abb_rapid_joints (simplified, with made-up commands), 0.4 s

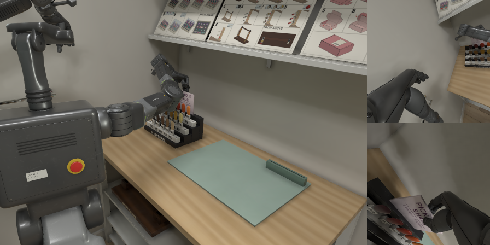R joints 91 63 -56 56 20 -110 36, 424 -710 224, -47 -13 -87, 23 -97 2, 1, tips 15 38 124, 23 54 125, 6 53 126, -10 43 56, -22 42 51. L joints 148 2 -78 71 106 -88 49, 372 -129 508, 7 -4 -100, -86 50 -8, 96, tips 15 12 123, 21 -106 124, 4 -106 125, -13 -107 122, -28 -104 102. Torso joints 222. Base. Camera -790 -4 650, 79 -46 -39, -49 -87 3
T_ROB_R: MoveAbsJ [91.0,63.0,-56.3,55.9,20.0,-110.2,35.9], v10, fine, tool0;
T_ROB_R: g_MoveTo 0.8;
T_ROB_R: Set_thumb [14.6,37.9,124.4];
T_ROB_R: Set_index [23.3,54.3,125.2];
T_ROB_R: Set_middle [5.9,53.2,126.2];
T_ROB_R: Set_ring [-10.3,43.0,56.2];
T_ROB_R: Set_little [-21.9,41.6,50.7];
T_ROB_L: MoveAbsJ [148.0,2.0,-77.6,70.6,105.6,-88.2,48.9], v10, fine, tool0;
T_ROB_L: g_MoveTo 96.0;
T_ROB_L: Set_thumb [15.1,12.0,123.1];
T_ROB_L: Set_index [21.1,-105.7,124.2];
T_ROB_L: Set_middle [4.0,-106.2,125.3];
T_ROB_L: Set_ring [-12.5,-106.9,121.5];
T_ROB_L: Set_little [-28.1,-104.4,102.2];
Set_torso [222.1];
Set_base [0.0,0.0,0.0];

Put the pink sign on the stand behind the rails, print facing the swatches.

T_ROB_R: g_MoveTo 6.9;
T_ROB_R: Set_thumb [14.8,34.4,124.6];
T_ROB_R: Set_index [23.4,58.2,125.3];
T_ROB_R: Set_middle [6.2,55.8,126.5];
T_ROB_R: Set_ring [-10.6,42.5,55.9];
T_ROB_R: Set_little [-21.5,41.6,50.7];
Set_base [0.1,0.0,0.0];
